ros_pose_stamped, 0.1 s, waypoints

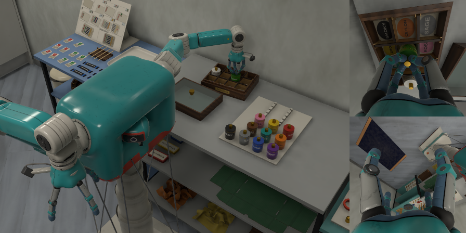R 309 -459 1306, 0 0 -100, 0 100 0, 126, tips 0 -73 123, 72 0 123, 0 72 123, -72 0 123. L 66 772 897, 2 2 -100, 72 -70 0, 10, tips 0 11 123, 12 0 123, 0 -12 123, -12 0 122. Base. Camera 916 -810 2109, -48 59 -65, 80 60 -3
right_pose: {position: {x: 0.3088, y: -0.4587, z: 1.3059}, orientation: {x: 0.000, y: -1.000, z: 0.000, w: 0.000}}
right_gripper: {position: 0.1261}
right_thumb: {thumb_x: 0.0000, thumb_y: -0.0726, thumb_z: 0.1232}
right_index: {index_x: 0.0724, index_y: 0.0000, index_z: 0.1233}
right_middle: {middle_x: 0.0000, middle_y: 0.0724, middle_z: 0.1233}
right_ring: {ring_x: -0.0724, ring_y: 0.0000, ring_z: 0.1233}
left_pose: {position: {x: 0.0660, y: 0.7718, z: 0.8966}, orientation: {x: -0.921, y: -0.389, z: -0.013, w: 0.003}}
left_gripper: {position: 0.0103}
left_thumb: {thumb_x: 0.0000, thumb_y: 0.0115, thumb_z: 0.1228}
left_index: {index_x: 0.0122, index_y: 0.0000, index_z: 0.1231}
left_middle: {middle_x: 0.0000, middle_y: -0.0122, middle_z: 0.1231}
left_ring: {ring_x: -0.0117, ring_y: 0.0000, ring_z: 0.1224}
base: {forward: 0.0000, left: 0.0000, turn_left: 0.000}

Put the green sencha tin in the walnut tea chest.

right_pose: {position: {x: 0.3093, y: -0.4589, z: 1.3057}, orientation: {x: 0.000, y: -1.000, z: 0.000, w: 0.000}}
right_index: {index_x: 0.0723, index_y: 0.0000, index_z: 0.1233}
right_ring: {ring_x: -0.0723, ring_y: 0.0000, ring_z: 0.1233}
left_pose: {position: {x: 0.0665, y: 0.7718, z: 0.8888}, orientation: {x: -0.921, y: -0.388, z: -0.014, w: 0.003}}
left_gripper: {position: 0.0000}
left_thumb: {thumb_x: 0.0000, thumb_y: -0.0022, thumb_z: 0.1150}
left_index: {index_x: -0.0077, index_y: 0.0000, index_z: 0.1113}
left_middle: {middle_x: 0.0000, middle_y: 0.0076, middle_z: 0.1113}
left_ring: {ring_x: 0.0061, ring_y: 0.0000, ring_z: 0.1116}
base: {forward: 0.0001, left: 0.0001, turn_left: 0.000}
